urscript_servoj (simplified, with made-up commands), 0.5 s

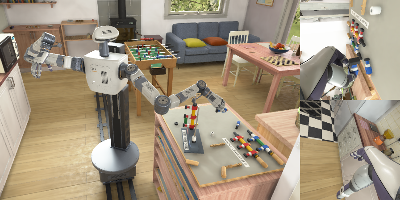R joints 116 73 -63 133 -81 104 -119, 360 -270 355, 0 0 -100, 100 0 0, 96, tips 15 -12 123, 21 106 124, 4 106 125, -13 107 122, -28 104 102. L joints 59 50 106 95 -13 -78 -135, 17 869 131, -37 69 -62, -87 -49 -3, 5, tips 15 -33 124, 16 -60 125, 7 -45 63, -10 -42 56, -22 -42 51. Torso joints 643. Base. Camera 1413 811 932, -82 -28 -49, -33 94 2
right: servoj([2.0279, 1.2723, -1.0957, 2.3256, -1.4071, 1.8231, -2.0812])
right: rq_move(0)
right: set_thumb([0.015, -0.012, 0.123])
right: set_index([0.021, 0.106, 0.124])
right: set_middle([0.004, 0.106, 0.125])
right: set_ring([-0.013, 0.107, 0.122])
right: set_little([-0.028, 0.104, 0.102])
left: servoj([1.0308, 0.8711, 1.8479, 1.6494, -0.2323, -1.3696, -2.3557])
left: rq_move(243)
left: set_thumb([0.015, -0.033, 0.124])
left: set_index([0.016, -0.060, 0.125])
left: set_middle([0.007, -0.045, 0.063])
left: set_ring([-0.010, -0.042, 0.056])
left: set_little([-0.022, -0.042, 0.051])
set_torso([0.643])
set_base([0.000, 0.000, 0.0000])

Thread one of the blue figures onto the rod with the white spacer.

right: servoj([2.0271, 1.2740, -1.0954, 2.3271, -1.4066, 1.8216, -2.0808])
left: servoj([1.1562, 0.7282, 1.5072, 1.8625, -0.3606, -1.5235, -2.1305])
left: rq_move(255)
left: set_thumb([0.018, -0.058, 0.113])
left: set_index([0.020, -0.035, 0.113])
left: set_middle([0.007, -0.045, 0.062])
left: set_little([-0.021, -0.041, 0.051])
set_base([0.000, 0.000, 0.0001])
